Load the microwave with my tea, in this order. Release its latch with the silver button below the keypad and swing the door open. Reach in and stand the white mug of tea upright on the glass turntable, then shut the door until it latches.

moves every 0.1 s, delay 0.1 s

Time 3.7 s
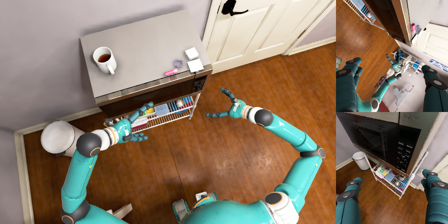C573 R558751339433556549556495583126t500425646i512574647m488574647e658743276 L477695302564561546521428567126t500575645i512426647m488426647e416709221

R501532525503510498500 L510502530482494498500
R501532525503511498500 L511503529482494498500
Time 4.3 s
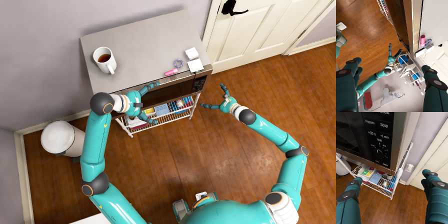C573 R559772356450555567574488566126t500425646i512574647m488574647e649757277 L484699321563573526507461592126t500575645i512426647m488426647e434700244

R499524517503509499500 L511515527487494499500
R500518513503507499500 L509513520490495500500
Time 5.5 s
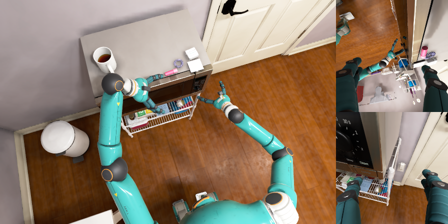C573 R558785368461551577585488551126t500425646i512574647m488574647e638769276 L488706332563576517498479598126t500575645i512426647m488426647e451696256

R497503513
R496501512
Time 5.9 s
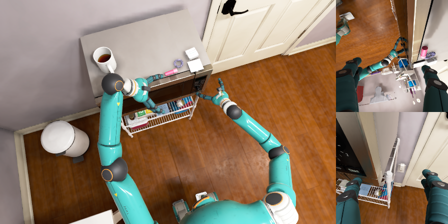C573 R557786373461551577586491550126t500424645i512574647m488574647e634769278 L489706332563576517498479598126t500575645i512426647m488426647e451696256

R497499510 L500501501
Rt500504502
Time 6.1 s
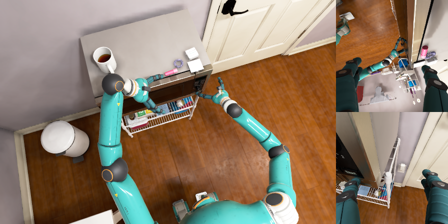C573 R557786374460551576585491551126t500421644i512574647m488574647e634768279 L489706332563576518498479598126t500575645i512426647m488426647e451696256

R496499506t500506503
Rt500507503
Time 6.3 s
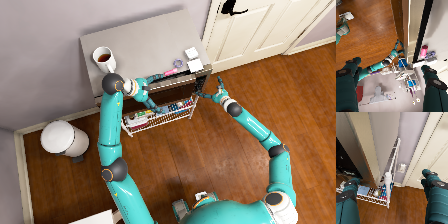C573 R557786375460551576585491552126t500421644i512574647m488574647e634767280 L489706332563576518498479598126t500575645i512426647m488426647e451696256

Rt500507503
Rt500507503
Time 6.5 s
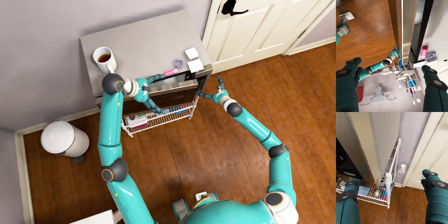C573 R557786375459551576585491552126t500422644i512574647m488574647e634767280 L489706332563576518498479598126t500575645i512426647m488426647e451696256

Rt500507503
Rt500508503
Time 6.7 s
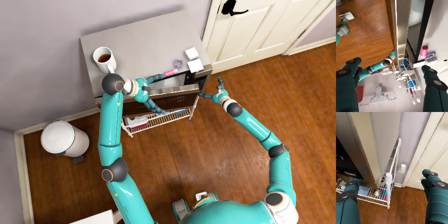C573 R557786375459551576585491552126t500422644i512574647m488574647e634767280 L489706332563576518498479598126t500575645i512426647m488426647e451696256

hold
Rt500508504
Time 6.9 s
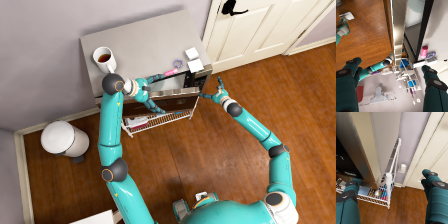C573 R557786375459551576585491552126t500423644i512574647m488574647e634767280 L489706332563576518498479598126t500575645i512426647m488426647e451696256

Rt500509504
hold
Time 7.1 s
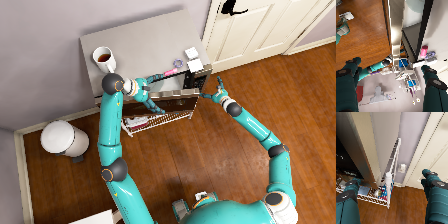C573 R557786375459551576585491552126t500423645i512574647m488574647e634767280 L489706332563576518498479598126t500575645i512426647m488426647e451696256

L499503501499499500500
R500499504t500509504 L495513499495498500500
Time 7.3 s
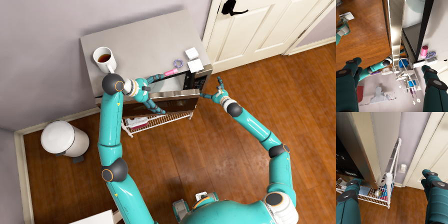C573 R557786375459551576585491552126t500423645i512574647m488574647e634767280 L489706332563576518498479598126t500575645i512426647m488426647e451696256

R502499502 L491524497492497500500
R503499501501504500500t500510504 L489530496490496499500
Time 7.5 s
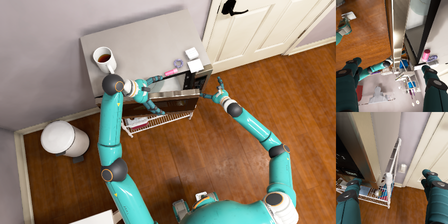C573 R557786374459551576585491552126t500424645i512574647m488574647e634767280 L488709331562577515496484599126t500575645i512426647m488426647e451697256

R504498501t500510503 L489530497490495499500
R506498501 L490528499490495500500
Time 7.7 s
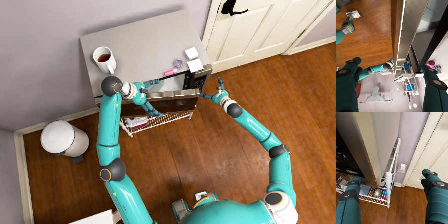C573 R557786374460551576585491551126t500424645i512574647m488574647e634767279 L485716330562577511493491599126t500575645i512426647m488426647e449701256

R507498500t500510503 L491525501491494500500
R506498499 L490522499491493500500
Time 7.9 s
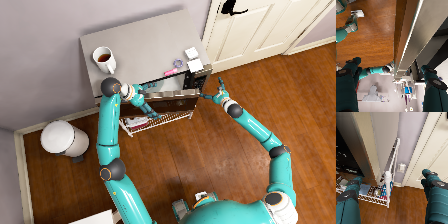C573 R558786373460551576586490551126t500426646i512574647m488574647e635767279 L483722330562578508489498599126t500575645i512426647m488426647e448703256

R506498499 L488518494490493500500
R506498498t500506502 L489508484491495501500
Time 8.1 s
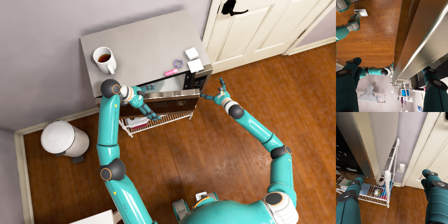C573 R559785373461551577586490550126t500428646i512574647m488574647e636768278 L481727329562578506483505598126t500575645i512426647m488426647e447706256

R505499497500501499500 L492500476492496501500
R505499496t500502501 L493495471492497501500
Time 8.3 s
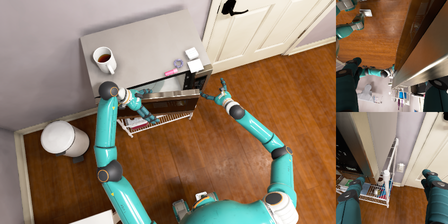C573 R561785372461551577586490550126t500431647i512574647m488574647e637768277 L479728325561579503480511597126t500576645i512426647m488426647e445707254

R505499496t500499500 L494495469492498501500
R505498496t500494498 L497493470491499501500
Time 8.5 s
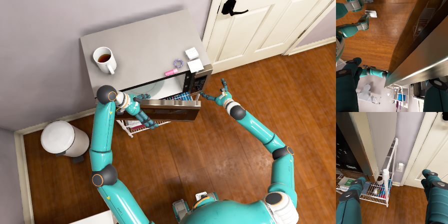C573 R562785371462551577586490550124t500432648i512574647m488574647e638767277 L477727319561580500477517596126t500576645i512426647m488426647e440708251

R505498496499500500500t500494498 L498494472490498501500
R505499496498499499500t500495498 L498493472490498501500
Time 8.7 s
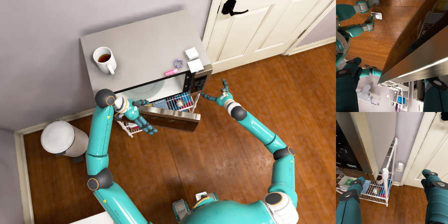C573 R563784370462551577586490550126t500429647i512574647m488574647e639767276 L477725312560580495476524594126t500575645i512426647m488426647e436708247

R505498496t500497499 L497494472489498501500e488493487
R505498496498499499500 L496495472489497502500e488492487
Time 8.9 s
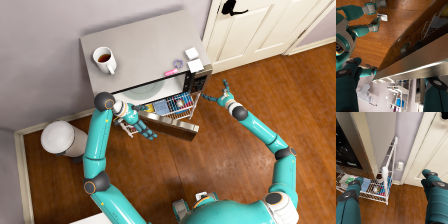C573 R564784369462553576586490550126t500426646i512574647m488574647e641766276 L476724306560580490474530592126t500575645i512426647m488426647e433708245

R505498496 L495495472490497503500e488493486
R505498496498499499500 L494495472491496503500e487490484
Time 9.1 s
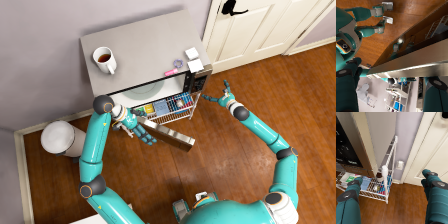C573 R565784369462554575585490551126t500425646i512574647m488574647e642765276 L475723300558580486471537588126t500575645i512426647m488426647e430706242

R506499496497499499500e505497499 L492495473491496503500e487489481
R505498496497499499500 L490496473491495504500
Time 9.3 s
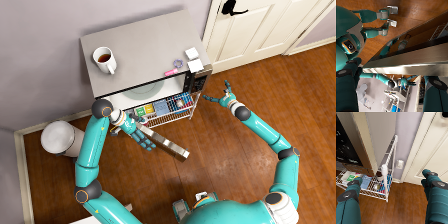C573 R566783368461555574585490552126t500425646i512574647m488574647e643764276 L474722293557580482467542585126t500575645i512426647m488426647e427704238

R504499497497499499500 L489497474492495504500
R504497498498499499500 L487497475493495504500
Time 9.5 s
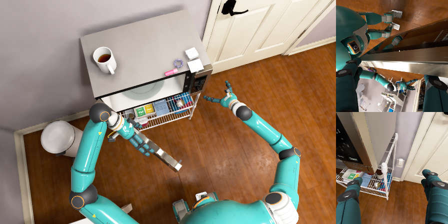C573 R567783367461557572585491553126t500425646i512574647m488574647e644764276 L472721287555581479463546580126t500575645i512426647m488426647e424702234

R504498497498499499500 L487499476494495505500
R504498497497499499500 L487499478496495505500
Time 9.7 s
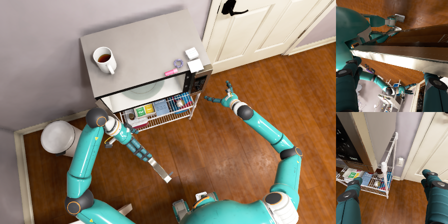C573 R568783366461559571584491553126t500425646i512574647m488574647e645762276 L469720282554581477458549577126t500575645i512426647m488426647e422701229

R504498498497500499500 L486499480497496504500
R504498499498500499500 L486500483498497503500
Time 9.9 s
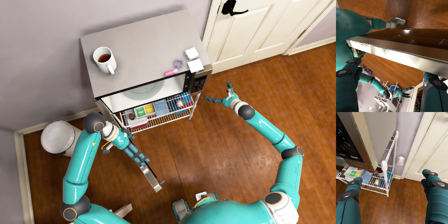C573 R569782366461560570584492554126t500425646i512574647m488574647e646761276 L466720277552583477454549574126t500575645i512426647m488426647e419701225

R503499498498500499500 L488501485498497503500
R502499498498500499500 L490501486500498503500
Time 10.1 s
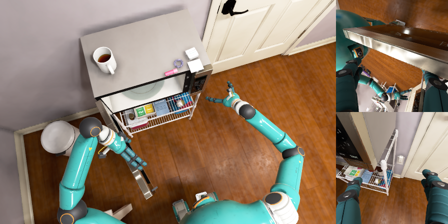C573 R570782365462562569584492554126t500425646i512574647m488574647e647760277 L463720274550583477451549572126t500575645i512426647m488426647e417700221

R502499499498500499500 L490501487501499503500
R502499499 L491501489502499503500
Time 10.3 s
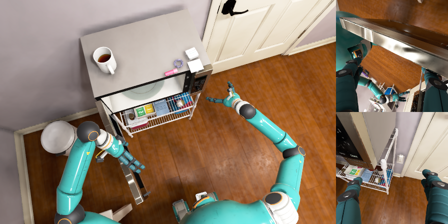C573 R570782365462563568584492554126t500425646i512574647m488574647e647759277 L461721270549585478449548571126t500575645i512426647m488426647e416700217

R503499499499500499500 L493501491502499502500
R502499499498499499500 L496502492502499501500
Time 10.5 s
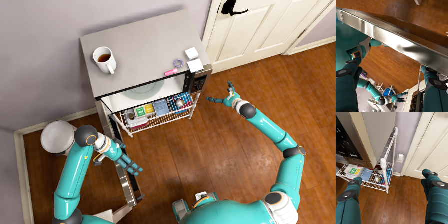C573 R571782364462564567584492554126t500425646i512574647m488574647e647759277 L459721268547586480447545572126t500575645i512426647m488426647e415699214

R501499499 L497502493503500501500
R502500499499500499500 L498501494503500501500
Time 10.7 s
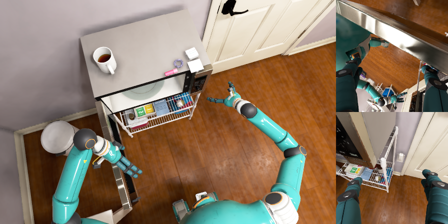C573 R571782364462565566583492555126t500425646i512574647m488574647e648758277 L458721267546587482446544572126t500575645i512426647m488426647e414699211

R502500499 L498501494503500501500
R501499499499500500500 L499501496
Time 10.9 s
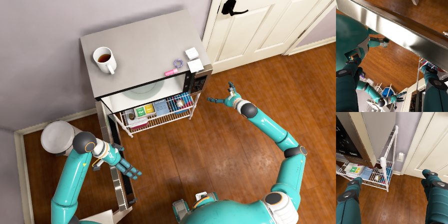C573 R572782364463566566583492555126t500425646i512574647m488574647e648758277 L458722265546588484446542573126t500575645i512426647m488426647e413699209

hold
hold
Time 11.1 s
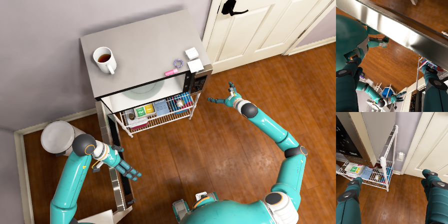C573 R572781364463566565583492555126t500425646i512574647m488574647e648757277 L458722265545588485446541574126t500575645i512426647m488426647e413698207

hold
L499497506505502502500
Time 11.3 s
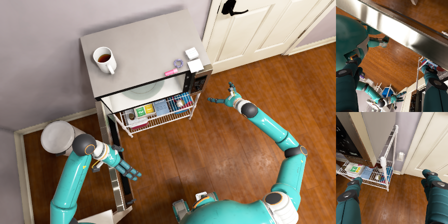C573 R572781364463566565583492555126t500425646i512574647m488574647e648757277 L458722265545588485446541574126t500575645i512426647m488426647e413698207

L498493512510505504500
L497490516513506506500
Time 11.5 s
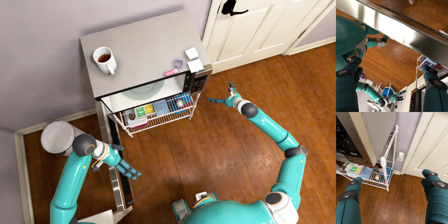C573 R572781364463566565583492555126t500425646i512574647m488574647e648757277 L457720267542590490447534578126t500575645i512426647m488426647e413698208

L497489518515507507500t500496500i500504500m500504500
L496488519516507507500t500489500i500511500m500511500
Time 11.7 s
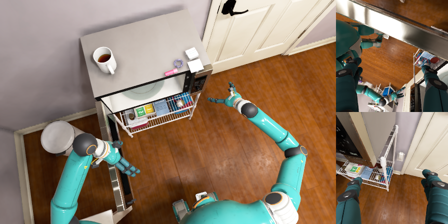C573 R572781364463566565583492555126t500425646i512574647m488574647e648757277 L456719270538592496449525582126t500575645i512426647m488426647e413697209

L496488520515508508500t500493503i500505502m500505502
L497489522514508510500t500499500i500501500m500501500
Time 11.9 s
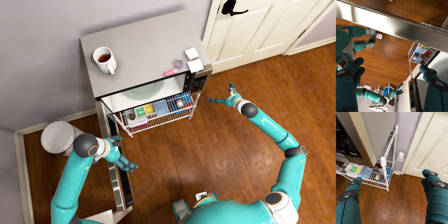C573 R572781364463566565583492555126t500425646i512574647m488574647e648757277 L455716275533594505453512587118t500568646i512433647m488433647e414697210

L497490523513508511500t500499499i500503499m500503499
L497490524512508512500t500499498i500502499m500502499e507491512
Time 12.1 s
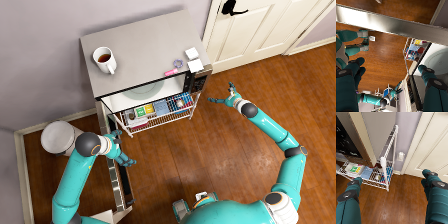C573 R572781364463566565583492555126t500425646i512574647m488574647e648757277 L454714280526596512458500591119t500568647i512432648m488432648e415696212

L497491524511509512500t500497499i500503499m500503499
L497491525510509513500t500497500i500502500m500502500
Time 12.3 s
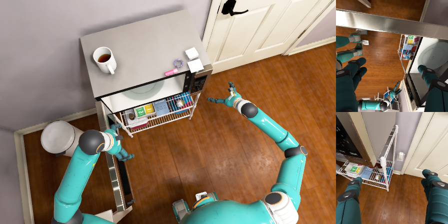C573 R572781364463566565583492555126t500425646i512574647m488574647e648757277 L453712285518596519465488593114t500567646i512435647m488435647e416694215

L497492527508508514500t500488503i500510502m500510502
L498493527507508515500t500498501i500502501m500502501
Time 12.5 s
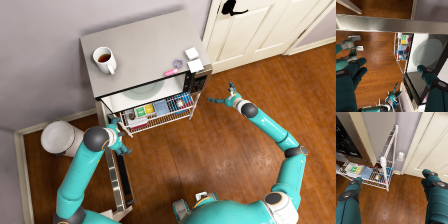C573 R572781364463566565583492555126t500425646i512574647m488574647e648757277 L452710291510596525473479594111t500565646i512437647m488437647e418693219

L498494528506508516500t500492501i500507501m500507501e513489517
L498494528506508516500t500504498i500496499m500496499e513487514
